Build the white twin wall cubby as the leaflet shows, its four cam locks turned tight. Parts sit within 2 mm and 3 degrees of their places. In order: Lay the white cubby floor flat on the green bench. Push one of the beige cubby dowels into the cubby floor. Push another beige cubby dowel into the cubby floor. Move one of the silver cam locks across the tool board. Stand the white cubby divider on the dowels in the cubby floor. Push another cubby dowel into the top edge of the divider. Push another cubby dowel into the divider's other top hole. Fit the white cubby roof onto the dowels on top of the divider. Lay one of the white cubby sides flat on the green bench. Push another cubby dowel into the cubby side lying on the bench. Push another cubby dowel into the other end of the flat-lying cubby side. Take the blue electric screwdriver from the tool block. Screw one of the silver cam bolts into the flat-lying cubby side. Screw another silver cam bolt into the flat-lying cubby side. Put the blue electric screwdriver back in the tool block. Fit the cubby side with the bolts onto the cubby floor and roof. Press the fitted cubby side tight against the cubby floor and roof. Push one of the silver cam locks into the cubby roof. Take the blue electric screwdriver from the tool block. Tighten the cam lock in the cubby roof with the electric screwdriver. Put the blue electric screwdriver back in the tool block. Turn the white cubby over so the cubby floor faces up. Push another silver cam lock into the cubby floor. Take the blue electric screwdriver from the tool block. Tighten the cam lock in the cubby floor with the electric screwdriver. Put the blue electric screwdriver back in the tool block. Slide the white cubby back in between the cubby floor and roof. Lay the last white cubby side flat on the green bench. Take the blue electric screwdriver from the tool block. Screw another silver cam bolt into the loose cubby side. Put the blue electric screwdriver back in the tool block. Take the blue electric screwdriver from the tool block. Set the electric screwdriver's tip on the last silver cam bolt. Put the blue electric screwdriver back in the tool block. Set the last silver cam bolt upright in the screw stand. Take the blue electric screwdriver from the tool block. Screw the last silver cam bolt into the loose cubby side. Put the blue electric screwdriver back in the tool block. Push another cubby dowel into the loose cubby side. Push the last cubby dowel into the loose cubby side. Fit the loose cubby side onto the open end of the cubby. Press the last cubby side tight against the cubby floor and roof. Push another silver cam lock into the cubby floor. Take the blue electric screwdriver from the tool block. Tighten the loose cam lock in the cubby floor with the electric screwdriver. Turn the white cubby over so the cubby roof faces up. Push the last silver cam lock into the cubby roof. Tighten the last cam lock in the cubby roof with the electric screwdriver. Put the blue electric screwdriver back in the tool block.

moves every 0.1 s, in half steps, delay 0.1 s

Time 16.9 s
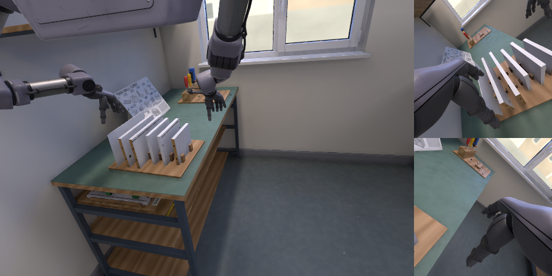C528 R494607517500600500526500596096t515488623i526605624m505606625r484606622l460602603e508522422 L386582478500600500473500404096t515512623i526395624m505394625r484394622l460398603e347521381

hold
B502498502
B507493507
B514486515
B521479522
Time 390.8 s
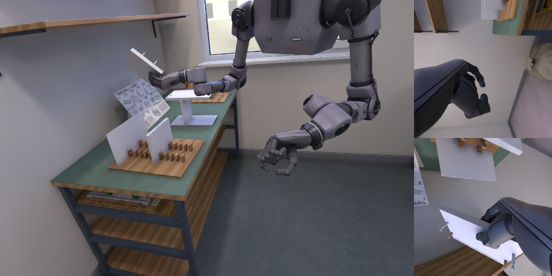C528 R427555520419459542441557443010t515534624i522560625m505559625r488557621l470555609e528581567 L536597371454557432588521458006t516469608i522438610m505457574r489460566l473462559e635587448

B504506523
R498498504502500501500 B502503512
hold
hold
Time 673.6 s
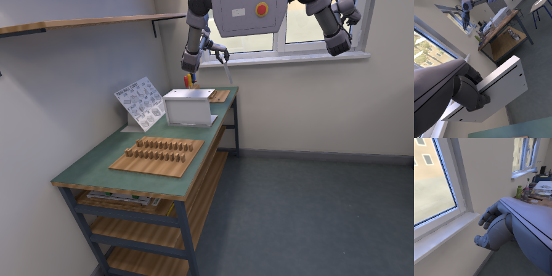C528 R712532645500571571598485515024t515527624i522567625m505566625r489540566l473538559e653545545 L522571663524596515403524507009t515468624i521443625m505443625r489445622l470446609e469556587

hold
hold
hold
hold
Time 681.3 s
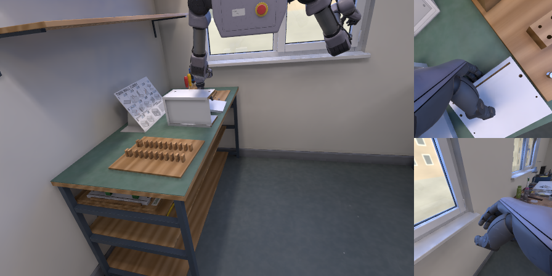C528 R712532644500571571598485515024t515527624i522567625m505566625r489540566l473538559e653545544 L486642659559580488577440481066t515493624i524410625m505414625r486412621l463411609e482562581

L504510500502498516500
L506508500502498516500i500503500
L507508499500500515500r500501500
L504508500501500513500
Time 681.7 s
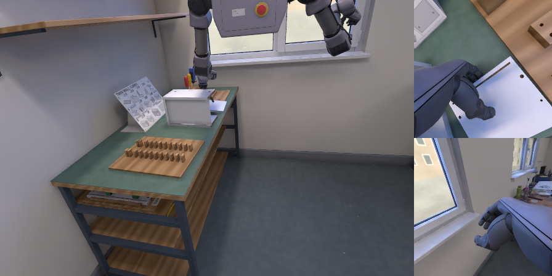C528 R712533644500571571598485515024t515527624i522567625m505566625r489540566l473538559e653545544 L486644659549586489584449481065t515494624i524412625m505414625r486412621l463413609e487562581

L495506502501500509500i500502500r500501501
L486502503i500502500
L481500503
L481498503r500501500
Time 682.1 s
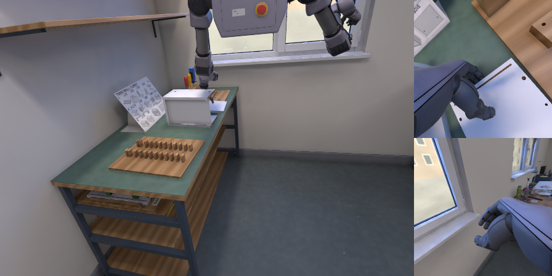C528 R712533644500571571598485515024t515527624i522567625m505566625r489540566l473538559e653545544 L484645659546588489586453480065t515494624i524413625m505413625r486413622l464413609e487562582

L481498505
L481500505
L483500504i500499500
L486500503
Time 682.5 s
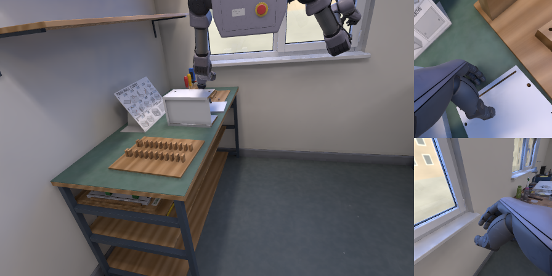C528 R712532644500571571598485515024t515527624i522567625m505566625r489540566l473538559e653545544 L480645660546588489586453480065t515494624i524414625m505413625r486414622l464413609e485561583

L502500501
L521500496
L532500491
L532500491
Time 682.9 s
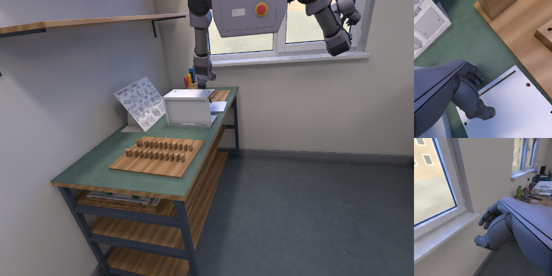C528 R712532644500571571598485515024t515527624i522567625m505566625r489540566l473538559e653545544 L483645659546588489586453480065t515494624i524413625m505413625r486414622l464413609e487562582

L531500493
L532500491
L532500491i500501500
L532500491
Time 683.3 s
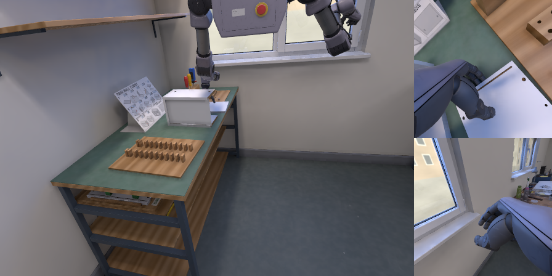C528 R712533644500571571598485515024t515527624i522567625m505566625r489540566l473538559e653545545 L490645658546588489586453480066t515494624i524412625m505413625r486414622l464413609e490563580

L531500493
L534500492
L531500493i500502500
L528500494
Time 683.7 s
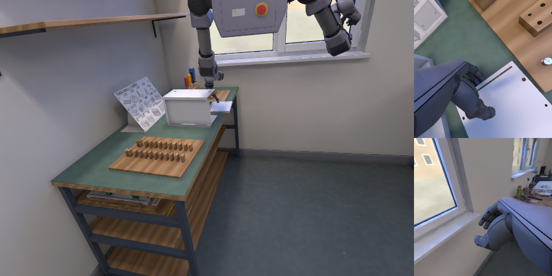C528 R712532644500571571598485515024t515527624i522567625m505566625r489540566l473538559e653545544 L496645656546588489586453480065t515494624i524413625m505413625r486414622l464413609e494564578

L519498497
hold
L500500500
hold
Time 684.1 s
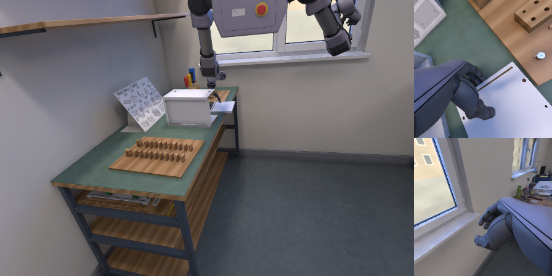C528 R712532644500571571598485515024t515527624i522567625m505566625r489540566l473538559e653545544 L499645656546588489586453480065t515494624i524414625m505413625r486414622l464413609e496564578

Li500499500
hold
L496494500
L488486502
L486468503
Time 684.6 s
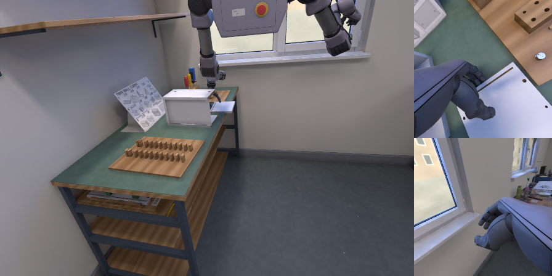C528 R712532644500571571598485515024t515527624i522567625m505566625r489540566l473538559e653545544 L498643656546588489586453480065t515494624i524413625m505413625r486414622l464413609e495564577

L490448502
L496438500
L498440499500500500500
L500454500
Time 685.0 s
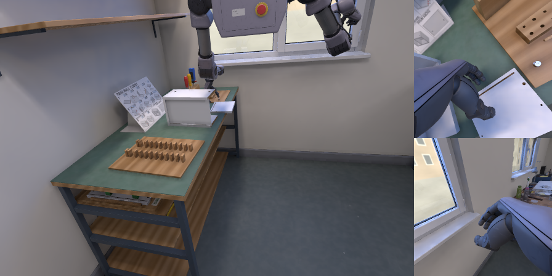C528 R712532644500571571598485515024t515527624i522567625m505566625r489540566l473538559e653545544 L496631656546588490586453480065t515494624i524413625m505413625r486414622l464413609e492565574

L500470500
L500486500
L499494502
hold
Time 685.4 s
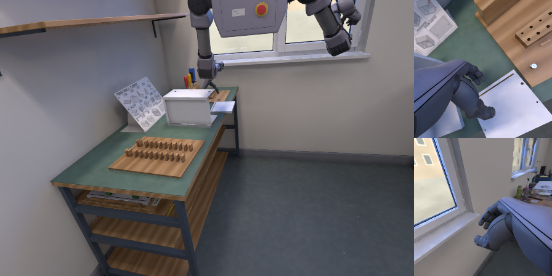C528 R712532644500571571598485515024t515527624i522567625m505566625r489540566l473538559e653545544 L496627656546588490586453480065t515494624i524413625m505413625r486414622l464413609e492565574

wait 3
Rt500498501i500502501m500501500
Rt499490502i501512503m500507501r500499505l500499501
Rt499477502i502522503m500519503r500502526l501497514
Rt500468499i503532499m500531501r498529551l499510539
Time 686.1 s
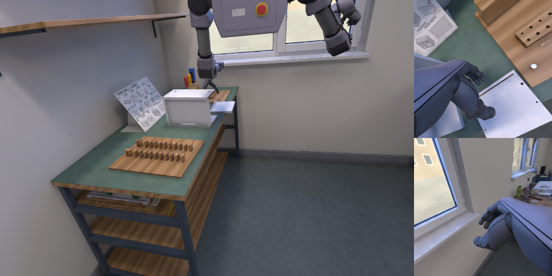C528 R712532644500571571598485515043t515518626i523578628m505574627r489538573l473536563e653545544 L496627656546588489586453480065t515494624i524413625m505413625r486414622l464413609e492565574

Rt501470497i503527496m500527500r496557550l492543547
Rm500521498r495558530l487564529
Rt500491498i501507498m500511498r497535508l490550508
Rr498516498l494527494
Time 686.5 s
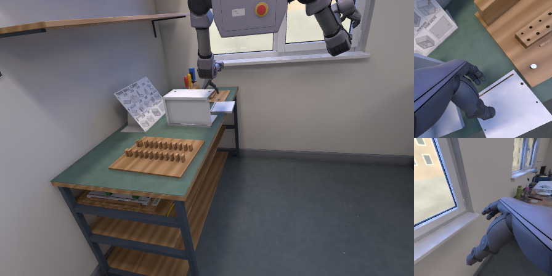C528 R712532644500571571598485515096t515488623i526605624m505604626r485597624l462592608e653545544 L496627656546588489586453480065t515494624i524413625m505413625r486414622l464413609e492565574

Rr499510498l498509496
R484504502500494496500t500503501i499491501m500497500r500501498l502490504 L496488505506506502500
R455512503499482487500t500507501i499488501m500493500r501494499 L489468515515514506500
R434518503499474480500t500510501i499486501m500490500r501489500l502492503 L483456521520520508500
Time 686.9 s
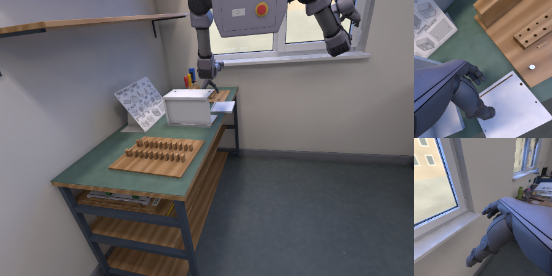C528 R708533645499571570596480521095t515490624i525597625m505603625r484600622l463590609e652548543 L495624658544590492586456474065t515494624i524413625m505413625r486414622l464413609e491566573

R427520504500474478500t500511500i499489500m500489500r501489500 L482452523522522509500
R426518506501472477500t500510500i499494500m500489500r501494500l500499500 L484450524524524510500
R427520504500472478500t500502500i500499500m500499500r500495500 L485448526524524510500
R445514503500478485500t500513501i499493500m500496500r500496500 L484452524524522510500
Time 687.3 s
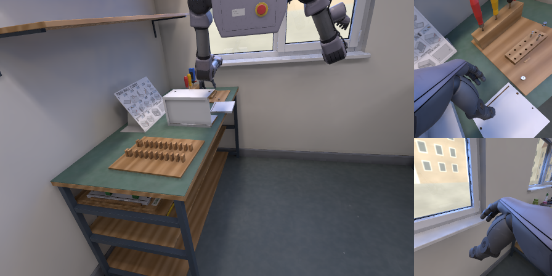C528 R692538645497571570585465539072t515502624i524588625m505591625r485590622l464584611e644555537 L491613663536593500582468453065t515494624i524413625m505413625r486414622l464413609e488567569

R475506503500488494500t500502500i500499500m500499500r500499500 L484452524524522510500
R496500500501496498500t500504500i500499500m500495500r500498500 L484450524524524510500
Rt500507500i500497500 L484452524523524507500
Rt501522498i499489499m500494499 L483452525523522507500
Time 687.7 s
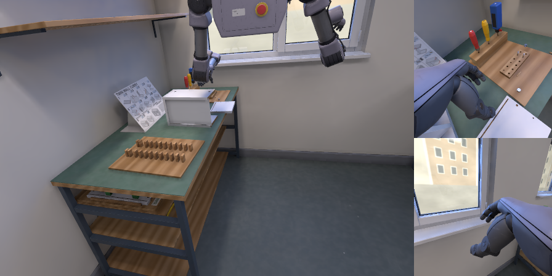C528 R688538646496571570582462543064t515508625i524585625m505588625r486588622l464583611e643556536 L487603669530595511574484435065t515494624i524413625m505413625r486414622l464413609e482567566

Rt500499500i500501500m500499500 L484452524524522510500
Rl499504499 L484450524524524510500
L482452523524524510500
Rl499504499 L481452525524522510500
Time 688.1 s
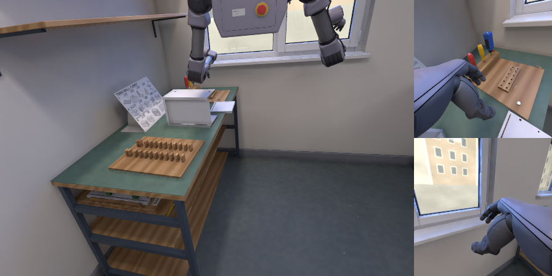C528 R688538646496571570582462543062t515509625i524586625m505587625r486587622l464586610e643556536 L483592675526594523562502422065t515494624i524413625m505413625r486414622l464413609e475566565

Rl499503499 L482452523523522507500
L482452523523522507500
L482452523524524510500
L488462519518518508500
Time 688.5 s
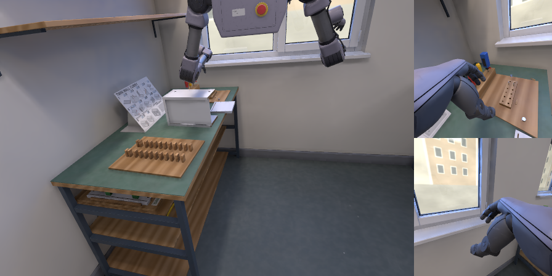C528 R688538646496571570582462543064t515507625i524586625m505587625r486587622l464587610e643556536 L479582680524591534547520414065t515494624i524413625m505413625r486414622l464413609e465563564

L494482508
hold
R500500500
hold
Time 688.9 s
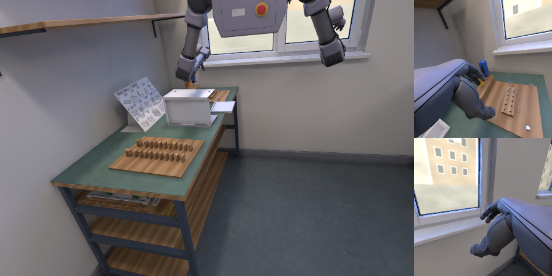C528 R688538646496571570582462543064t515507625i524586625m505587625r486587622l464587610e643556536 L479579681524590537544524413065t515494624i524413625m505413625r486414622l464413609e462562564

hold
hold
L498500499
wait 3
B500500501
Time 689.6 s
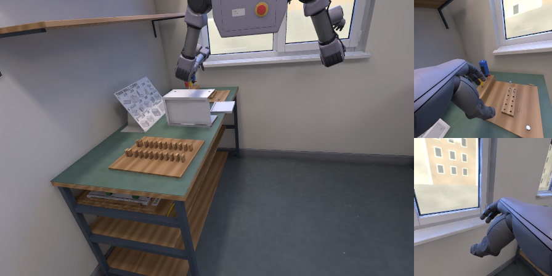C528 R688538646496571570582462543064t515507625i524586625m505587625r486587622l464587610e643556536 L478580681524590537544524413065t515494624i524413625m505413625r486414622l464413609e462562564

B500499505
B501498512
B503496518
B504495524
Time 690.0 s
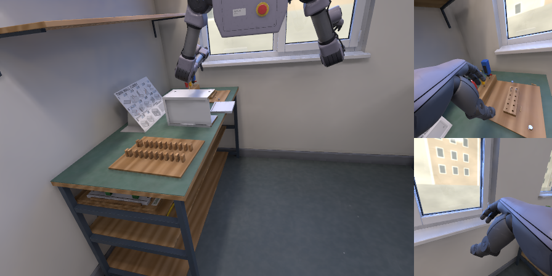C528 R685539650494571570581462546064t515507625i524586625m505587625r486587622l464587610e643556539 L474580679523590537547524415065t515494624i524413625m505413625r486414622l464413609e462562561

B505495530
B505494536
B506493541
B507491546
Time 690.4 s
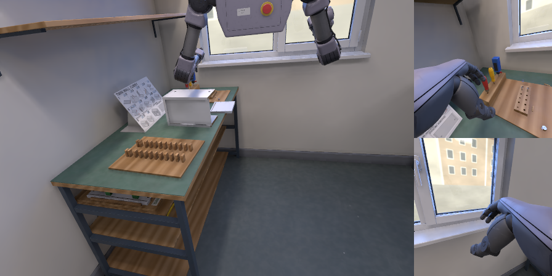C528 R674538666486571569575462554064t515507625i524586625m505587625r486587622l464587610e644556551 L461579673519590540555524420065t515494624i524413625m505413625r486414622l464413609e461562554

B508490551
B509490556
B510490561
B511489566
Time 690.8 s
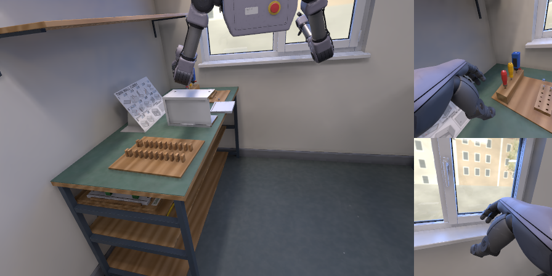C528 R654538688475571566565462566064t515507625i524586625m505587625r486587622l464587610e643556570 L443579659512590542568523430065t515494624i524413625m505413625r486414622l464413609e462562542

B511488570
B512487573
B512486576
B512486578
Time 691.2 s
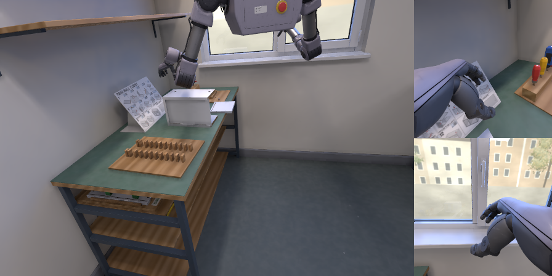C528 R622538711462571559550462578064t515507625i524586625m505587625r486587622l464587610e637556593 L422579638503590544581523447065t515494624i524413625m505413625r486414622l464413609e465562528

B513486582
B514485584
B514485586
B514485586
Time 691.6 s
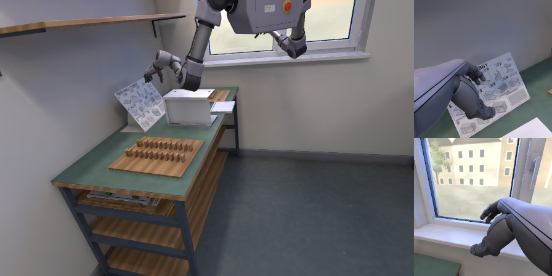C528 R580538729448571548529462588064t515507625i524586625m505587625r486587622l464587610e623556618 L404579608492590543592523468065t515494624i524413625m505413625r486414622l464413609e474562512

B514485586
B514485586
B514485586
B514485585
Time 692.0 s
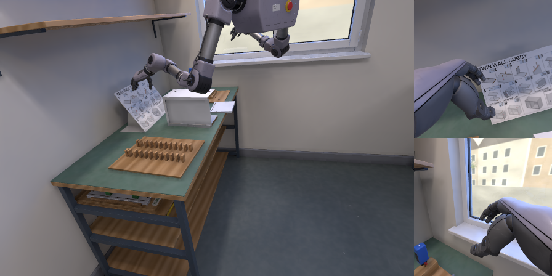C528 R533538735438571533506462592064t515507625i524586625m505587625r486587622l464587610e604556639 L394579574481590540597523493065t515494624i524413625m505413625r486414622l464413609e486562499

L500502500499500502500 B514485586
B513486582
L500502500500500500500 B513486582
B512487577
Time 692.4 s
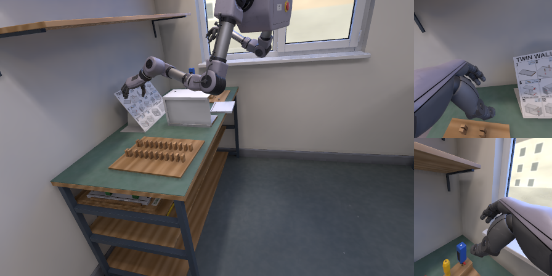C528 R488538730432571516482462591064t515507625i524586625m505587625r486587622l464587610e580556655 L393580539472590534596524517065t515494624i524413625m505413625r486414622l464413609e501562489

L500500500 B512487575
B512487573
B511488568
B510489565
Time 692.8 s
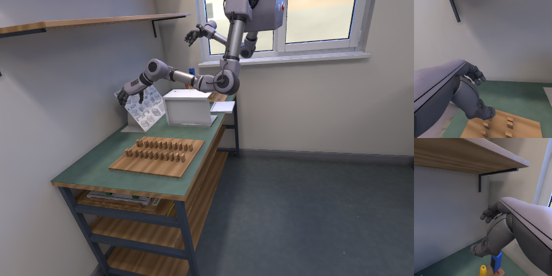C528 R450538716430571501463462585064t515507625i524586625m505587625r486587622l464587610e557556663 L399580510465590527590524537065t515494624i524413625m505413625r486414622l464413609e515562484

B509489561
B509490556
B508491550
B507492546
